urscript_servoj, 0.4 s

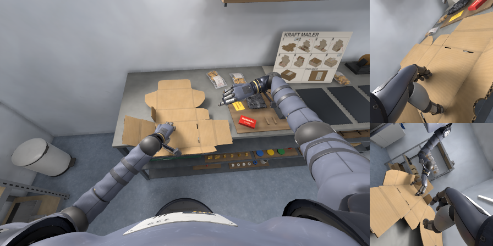R joints 49 33 -38 45 117 -96 -126, 578 -224 968, 19 59 -78, -46 76 46, 26, tips 15 19 124, 15 75 125, 7 44 74, -10 40 66, -21 39 59. L joints 8 20 -43 105 -3 -55 26, 479 52 840, 20 -1 -98, -90 40 -18, 84, tips 15 3 124, 21 -96 126, 4 -95 125, -12 -97 122, -28 -97 106. Torso joints 801. Base. Head -4 56. Camera 120 -5 1500, 56 -3 -83, -6 -100 0
servoj([0.8621, 0.5719, -0.6593, 0.7840, 2.0432, -1.6706, -2.1960]) # right
rq_move(186) # right
set_thumb([0.015, 0.019, 0.124]) # right
set_index([0.015, 0.075, 0.125]) # right
set_middle([0.007, 0.044, 0.074]) # right
set_ring([-0.010, 0.040, 0.066]) # right
set_little([-0.021, 0.039, 0.059]) # right
servoj([0.1476, 0.3465, -0.7459, 1.8366, -0.0470, -0.9583, 0.4534]) # left
rq_move(32) # left
set_thumb([0.015, 0.003, 0.124]) # left
set_index([0.021, -0.096, 0.126]) # left
set_middle([0.004, -0.095, 0.125]) # left
set_ring([-0.012, -0.097, 0.122]) # left
set_little([-0.028, -0.097, 0.106]) # left
set_torso([0.801])
set_base([0.000, 0.000, 0.0000])
set_head([-0.0626, 0.9785])

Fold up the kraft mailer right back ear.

servoj([0.8695, 0.5664, -0.6635, 0.7727, 2.0379, -1.6700, -2.1954]) # right
rq_move(255) # right
set_thumb([0.016, 0.041, 0.119]) # right
set_index([0.017, 0.052, 0.119]) # right
set_middle([0.006, 0.044, 0.071]) # right
set_ring([-0.010, 0.040, 0.063]) # right
set_little([-0.021, 0.039, 0.056]) # right
servoj([0.0087, 0.3259, -0.7179, 1.8325, -0.3651, -0.7398, 0.5429]) # left
rq_move(34) # left
set_thumb([0.015, 0.002, 0.125]) # left
set_middle([0.005, -0.097, 0.126]) # left
set_ring([-0.012, -0.096, 0.122]) # left
set_base([0.000, 0.000, 0.0003])
set_head([-0.0613, 0.9779])
